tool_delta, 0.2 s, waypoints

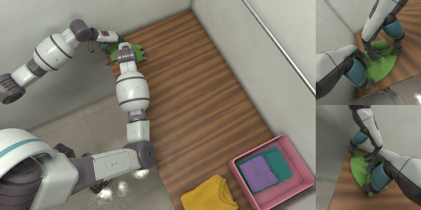R -180 1113 659, -1 100 3, -11 -3 99, 46, tips 21 25 153, 30 91 154, 6 91 154. L -255 1116 729, 2 100 1, -88 2 -48, 50, tips 22 -23 153, 30 -93 154, 6 -93 154. Base. Camera 1148, 0 94 33, 100 0 0

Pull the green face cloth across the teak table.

R500499499491499500501t500500500i500499500m500499500 L500500504500500500501t500500500i500500500m500500500 B500500500
